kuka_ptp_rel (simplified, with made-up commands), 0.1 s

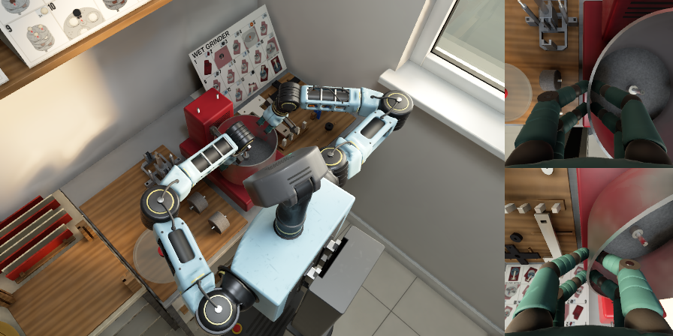R joints 79 105 -77 137 80 -73 -50, 377 -378 207, 35 -3 -94, 10 99 1, 0, tips 19 -6 130, 19 8 131, -19 8 131, -19 -6 130. L joints 100 -14 -96 83 -99 83 2, 402 -169 206, 34 -3 -94, -11 -99 -1, 0, tips 19 9 130, 19 -5 129, -19 -5 129, -19 9 131. Torso joints 755. Base. Camera -95 334 1311, 31 -42 -85, -79 -61 1

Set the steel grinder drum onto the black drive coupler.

R: GRIP(4.5)
R: SET_thumb({thumb_x 0.1, thumb_y -1.7, thumb_z 0.1})
R: SET_index({index_x 0.0, index_y 1.9, index_z 0.2})
R: SET_middle({middle_x 0.0, middle_y 2.0, middle_z 0.2})
R: SET_ring({ring_x 0.0, ring_y -1.7, ring_z 0.2})
L: GRIP(5.5)
L: SET_thumb({thumb_x 0.0, thumb_y 1.9, thumb_z 0.3})
L: SET_index({index_x 0.0, index_y -2.7, index_z 0.2})
L: SET_middle({middle_x 0.0, middle_y -2.6, middle_z 0.2})
L: SET_ring({ring_x 0.0, ring_y 2.0, ring_z 0.2})
